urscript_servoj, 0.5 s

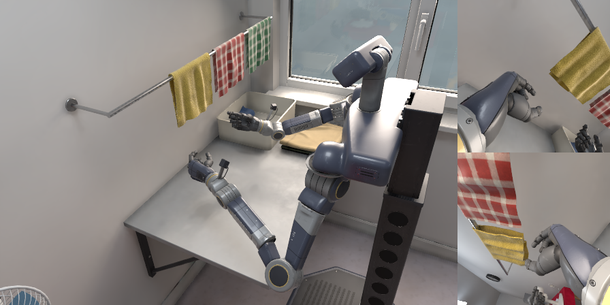R joints 58 65 -104 80 55 44 131, 599 -158 1063, 15 78 61, 99 -12 -8, 18, tips 15 23 124, 15 70 125, 6 43 74, -10 40 66, -22 39 59. L joints 70 42 -80 106 55 -13 69, 574 138 1047, 45 -89 -4, -88 -44 -19, 16, tips 15 -25 125, 15 -69 126, 6 -44 74, -10 -40 66, -21 -39 59. Torso joints 518. Base. Camera -117 1044 1808, 44 -70 -56, -87 -49 -7
servoj([1.0096, 1.1379, -1.8193, 1.3985, 0.9664, 0.7618, 2.2850]) # right
rq_move(206) # right
set_thumb([0.015, 0.023, 0.124]) # right
set_index([0.015, 0.070, 0.125]) # right
set_middle([0.006, 0.043, 0.074]) # right
set_ring([-0.010, 0.040, 0.066]) # right
set_little([-0.022, 0.039, 0.059]) # right
servoj([1.2147, 0.7245, -1.4026, 1.8471, 0.9530, -0.2297, 1.2059]) # left
rq_move(211) # left
set_thumb([0.015, -0.025, 0.125]) # left
set_index([0.015, -0.069, 0.126]) # left
set_middle([0.006, -0.044, 0.074]) # left
set_ring([-0.010, -0.040, 0.066]) # left
set_little([-0.021, -0.039, 0.059]) # left
set_torso([0.518])
set_base([0.000, 0.000, 0.0000])

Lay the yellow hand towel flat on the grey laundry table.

servoj([1.0100, 1.1371, -1.8192, 1.3982, 0.9662, 0.7635, 2.2852]) # right
set_index([0.015, 0.071, 0.125]) # right
set_little([-0.021, 0.039, 0.059]) # right
servoj([1.2048, 0.9886, -1.6405, 1.7383, 1.1791, 0.1593, 1.3749]) # left
set_index([0.014, -0.069, 0.126]) # left
set_middle([0.006, -0.043, 0.074]) # left
set_base([0.000, 0.000, -0.0002])
